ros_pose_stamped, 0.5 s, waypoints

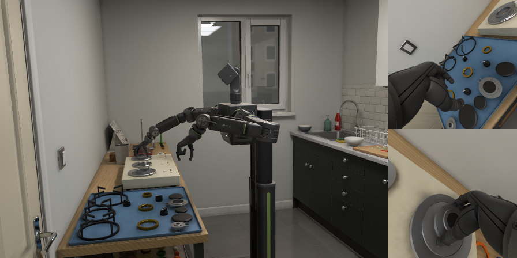R 627 -475 101, 2 1 -100, 98 -18 1, 71, tips 12 -4 105, 17 79 105, 3 81 105, -10 78 102, -23 76 91. L 420 400 260, 0 0 -100, -97 25 0, 26, tips 13 -13 104, 12 -66 105, 5 -37 63, -8 -34 56, -18 -33 50. Base. Camera 612 1912 609, -15 -98 -14, -99 16 -3
right_pose: {position: {x: 0.6268, y: -0.4753, z: 0.1013}, orientation: {x: 0.769, y: 0.639, z: 0.008, w: 0.003}}
right_gripper: {position: 0.0710}
right_thumb: {thumb_x: 0.0119, thumb_y: -0.0037, thumb_z: 0.1048}
right_index: {index_x: 0.0170, index_y: 0.0787, index_z: 0.1051}
right_middle: {middle_x: 0.0035, middle_y: 0.0810, middle_z: 0.1050}
right_ring: {ring_x: -0.0105, ring_y: 0.0784, ring_z: 0.1019}
right_little: {little_x: -0.0232, little_y: 0.0765, little_z: 0.0911}
left_pose: {position: {x: 0.4200, y: 0.4000, z: 0.2602}, orientation: {x: 0.613, y: -0.790, z: -0.001, w: 0.002}}
left_gripper: {position: 0.0256}
left_thumb: {thumb_x: 0.0130, thumb_y: -0.0130, thumb_z: 0.1043}
left_index: {index_x: 0.0125, index_y: -0.0657, index_z: 0.1052}
left_middle: {middle_x: 0.0054, middle_y: -0.0369, middle_z: 0.0626}
left_ring: {ring_x: -0.0084, ring_y: -0.0341, ring_z: 0.0558}
left_little: {little_x: -0.0176, little_y: -0.0329, little_z: 0.0497}
base: {forward: 0.0000, left: 0.0000, turn_left: 0.000}

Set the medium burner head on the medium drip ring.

right_pose: {position: {x: 0.6270, y: -0.4751, z: 0.1015}, orientation: {x: 0.769, y: 0.639, z: 0.007, w: 0.002}}
right_gripper: {position: 0.0766}
right_thumb: {thumb_x: 0.0124, thumb_y: -0.0069, thumb_z: 0.1044}
right_index: {index_x: 0.0172, index_y: 0.0820, index_z: 0.1051}
right_middle: {middle_x: 0.0034, middle_y: 0.0840, middle_z: 0.1051}
right_ring: {ring_x: -0.0105, ring_y: 0.0819, ring_z: 0.1018}
right_little: {little_x: -0.0232, little_y: 0.0798, little_z: 0.0900}
left_pose: {position: {x: 0.4209, y: 0.3995, z: 0.2601}, orientation: {x: 0.613, y: -0.790, z: -0.001, w: 0.002}}
left_gripper: {position: 0.0258}
left_thumb: {thumb_x: 0.0135, thumb_y: -0.0128, thumb_z: 0.1043}
left_index: {index_x: 0.0125, index_y: -0.0650, index_z: 0.1055}
left_middle: {middle_x: 0.0054, middle_y: -0.0369, middle_z: 0.0627}
left_ring: {ring_x: -0.0084, ring_y: -0.0337, ring_z: 0.0552}
left_little: {little_x: -0.0173, little_y: -0.0328, little_z: 0.0495}
base: {forward: 0.0001, left: 0.0000, turn_left: 0.000}
